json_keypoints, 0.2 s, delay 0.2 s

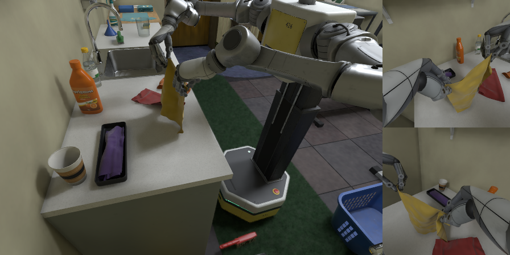R 613 -36 1168, -9 41 -91, 93 35 6, 0, tips 17 43 135, 27 52 135, 8 55 137, -11 52 131. L 582 167 1168, 1 -42 -91, -98 18 -9, 0, tips 18 -47 133, 26 -60 136, 6 -57 134, -11 -54 132. Base. Camera 738 733 1505, -23 -72 -66, -96 28 3
{"right": {"points": [624.4, -85.6, 1276.7, 603.8, -39.6, 1167.3, 622.5, -32.6, 1168.6], "thumb": [17.2, 43.0, 135.4], "index": [26.7, 52.3, 135.2], "middle": [8.1, 54.5, 136.7], "ring": [-11.2, 51.7, 131.4]}, "left": {"points": [581.5, 217.8, 1276.8, 572.4, 169.3, 1166.9, 592.0, 165.7, 1168.7], "thumb": [18.1, -47.2, 132.8], "index": [25.7, -59.5, 135.7], "middle": [6.0, -56.7, 134.1], "ring": [-11.3, -53.7, 131.7]}, "base": [0.0, 0.0, 0.000]}

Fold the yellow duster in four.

{"right": {"points": [624.2, -85.3, 1276.8, 603.6, -39.4, 1167.5, 622.3, -32.4, 1168.7], "thumb": [19.8, 67.1, 125.9], "index": [21.9, 40.4, 129.5], "middle": [6.3, 45.1, 131.8]}, "left": {"points": [581.8, 216.4, 1277.8, 572.6, 167.9, 1168.0, 592.2, 164.4, 1169.8], "thumb": [19.1, -63.2, 125.8], "index": [22.8, -47.8, 131.1], "middle": [6.5, -53.8, 132.8], "ring": [-11.3, -54.0, 131.7]}}
